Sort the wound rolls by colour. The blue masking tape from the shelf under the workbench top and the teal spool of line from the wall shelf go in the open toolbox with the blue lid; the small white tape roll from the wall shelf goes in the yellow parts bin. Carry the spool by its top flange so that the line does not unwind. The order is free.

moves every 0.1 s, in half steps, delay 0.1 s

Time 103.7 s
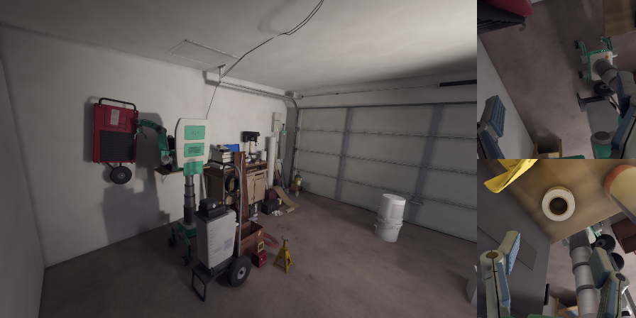C512 R288651902500598480600500497082e372596925 L194562803500600500572500570116e272531776

R499522497
hold
R501498496
hold
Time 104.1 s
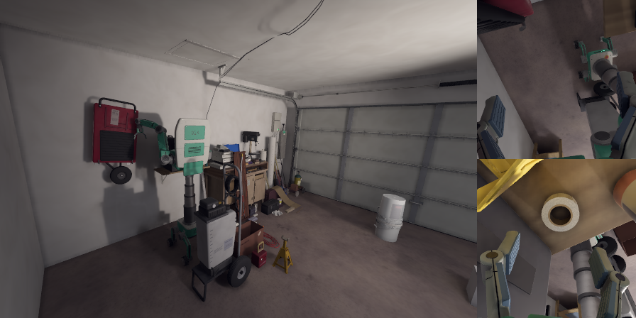C512 R287657902500598480600500497082e371599925 L194562803500600500572500570116e272531776

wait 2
R504496501
hold
R504498501
hold
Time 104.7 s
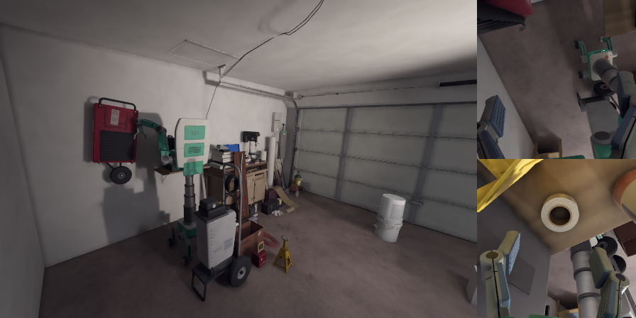C512 R287657903499598480600500497082e372599925 L194562803500600500572500570116e272531776

hold
hold
R503516499
R504536499e495530503
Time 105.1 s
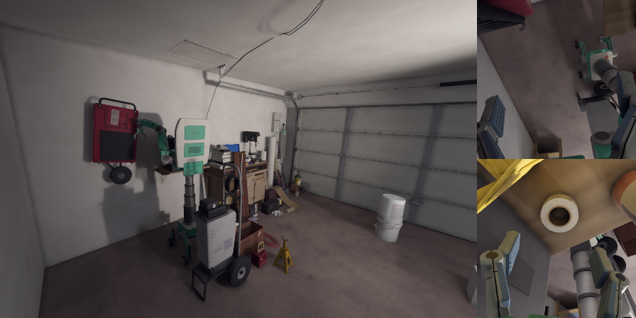C512 R287658903499598480600500497082e372599926 L194562803500600500572500570116e272531776

R507554498
R504560499
R504560499
R503550499
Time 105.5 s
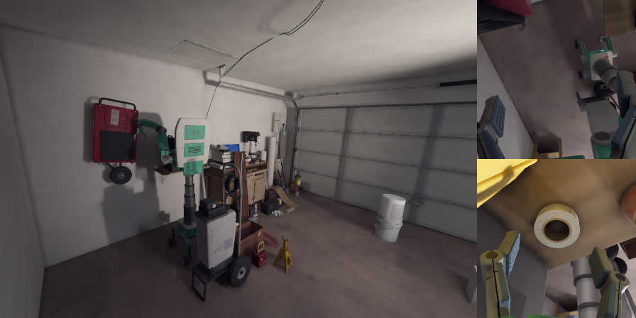C512 R288670903500598480600500497082e372605926 L194562803500600500572500570116e272530776

R501538498
R501526498
R501512496
R503502497
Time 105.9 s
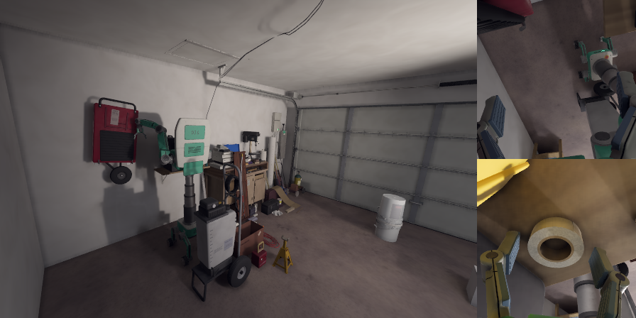C512 R288677903499598480600500497082e371609926 L194562803500600500572500570116e272530776

hold
R503496499500500500470
hold
hold
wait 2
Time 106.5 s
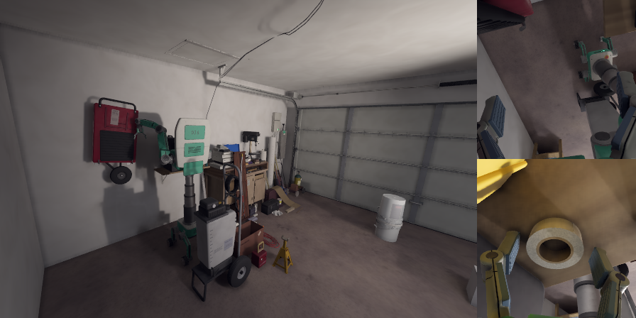C512 R288678903499598480600500497082e371610926 L194562803500600500572500570116e272530776

hold
hold
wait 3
R501494498
R501478498
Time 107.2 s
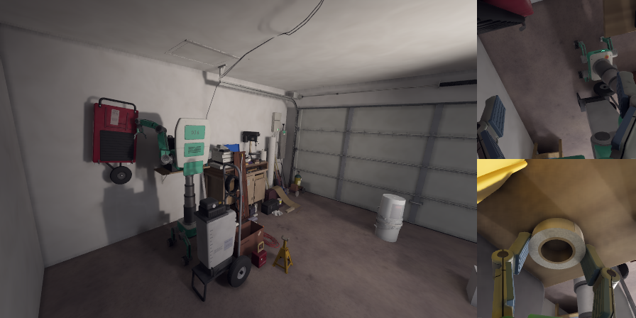C512 R288678903499598480600500497060e371610926 L194562803500600500572500570116e272530776

R501458498
R501436498
R500420500
R501404503
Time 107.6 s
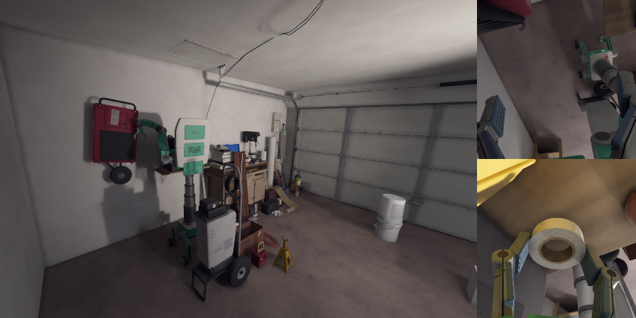C512 R288668903499598480600500497060e372606926 L194562803500600500572500570116e272530776

R501396503
R499396502
R500404500
R501424498
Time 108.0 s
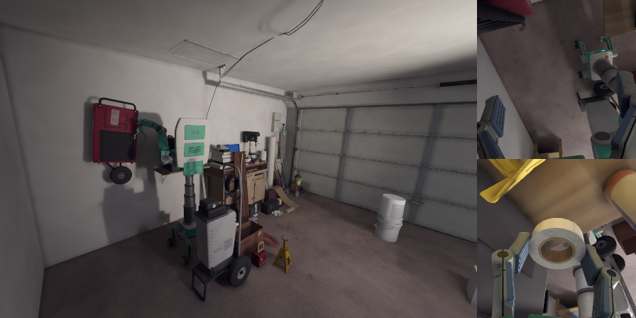C512 R288648904499598480600500497060e373596925 L194562803500600500572500570116e272530776

R501446498
R501472498
hold
R503498499
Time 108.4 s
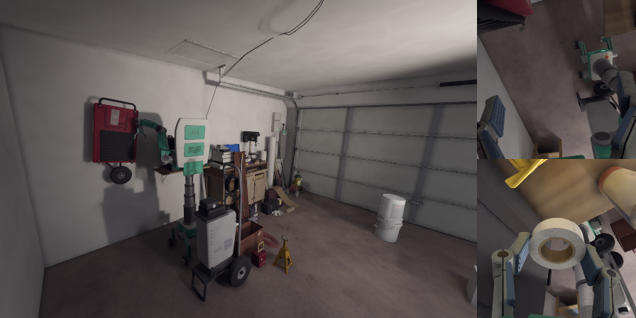C512 R288639904499598480600500497060e372591924 L194562803500600500572500570116e272530776

hold
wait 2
R498496520500502500500
R492494544500506500500
R486494569500510500500
